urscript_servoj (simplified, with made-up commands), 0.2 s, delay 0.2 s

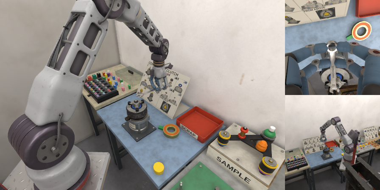R joints 33 38 94 0 49 113, 746 -328 226, 0 1 -100, -83 -55 0, 13, tips 17 -15 130, 18 14 130, -18 11 130, -18 -11 129. Torso joints 479. Base. Camera -16 -313 709, 82 9 -56, 7 -100 -6
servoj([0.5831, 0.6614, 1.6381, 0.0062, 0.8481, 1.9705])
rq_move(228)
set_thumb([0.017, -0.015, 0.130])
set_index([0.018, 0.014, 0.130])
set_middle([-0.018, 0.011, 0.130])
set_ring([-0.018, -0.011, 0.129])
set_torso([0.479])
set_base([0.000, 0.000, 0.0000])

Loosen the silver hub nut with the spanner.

servoj([0.5829, 0.6802, 1.6425, 0.0084, 0.8212, 1.9666])
rq_move(255)
set_thumb([0.018, -0.003, 0.122])
set_index([0.018, -0.004, 0.118])
set_middle([-0.018, -0.007, 0.118])
set_ring([-0.018, 0.006, 0.119])
set_base([0.000, 0.000, -0.0001])
